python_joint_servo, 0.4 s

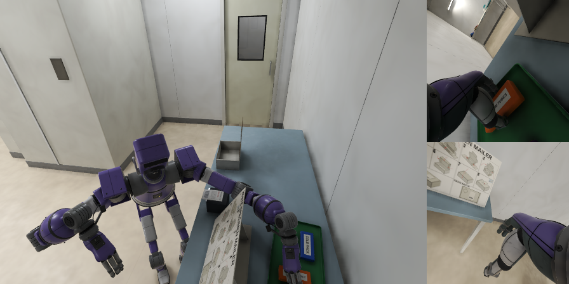R joints 93 73 -20 131 91 -93 28, 421 -246 169, 0 0 -100, 91 42 0, 80, tips 15 -1 125, 21 94 125, 4 94 125, -12 95 122. L joints 102 41 -35 54 64 -68 -50, 720 388 29, 23 26 -94, -76 65 0, 52, tips 16 -14 124, 21 -80 125, 4 -81 125, -12 -75 121. Torso joints 275. Base. Camera 1030 -83 995, -77 35 -54, 44 90 -4
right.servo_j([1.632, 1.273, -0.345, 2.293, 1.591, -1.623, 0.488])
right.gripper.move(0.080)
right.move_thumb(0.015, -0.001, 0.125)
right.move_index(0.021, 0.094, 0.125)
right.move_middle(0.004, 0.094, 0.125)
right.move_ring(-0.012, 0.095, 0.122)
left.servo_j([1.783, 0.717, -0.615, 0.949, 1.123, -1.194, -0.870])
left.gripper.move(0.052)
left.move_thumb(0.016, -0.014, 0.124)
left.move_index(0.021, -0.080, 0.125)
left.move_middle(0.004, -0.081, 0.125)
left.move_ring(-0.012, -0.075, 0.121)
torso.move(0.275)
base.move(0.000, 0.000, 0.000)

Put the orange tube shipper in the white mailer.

right.servo_j([1.633, 1.273, -0.345, 2.295, 1.592, -1.623, 0.489])
right.move_middle(0.004, 0.095, 0.125)
right.move_ring(-0.013, 0.095, 0.122)
left.servo_j([1.875, 0.749, -0.601, 1.001, 1.122, -1.320, -0.829])
left.gripper.move(0.037)
left.move_thumb(0.015, -0.026, 0.123)
left.move_index(0.021, -0.073, 0.124)
left.move_middle(0.004, -0.076, 0.124)
left.move_ring(-0.012, -0.074, 0.121)
